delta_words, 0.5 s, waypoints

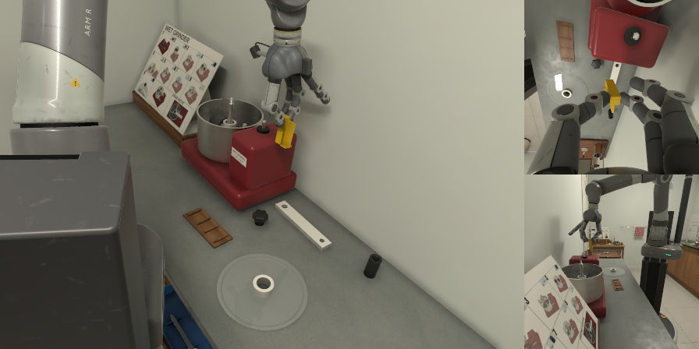R 97 379 799, 11 99 1, 68 -9 72, 12, tips 0 -14 175, 30 39 178, 0 21 180, -30 126 155. Base. Camera 691, 7 57 82, 99 -12 0

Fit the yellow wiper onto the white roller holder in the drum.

R left 64 up 21 away 109 ccw 35 close 12t500510496i500500500m500486496r500500500 B500500500
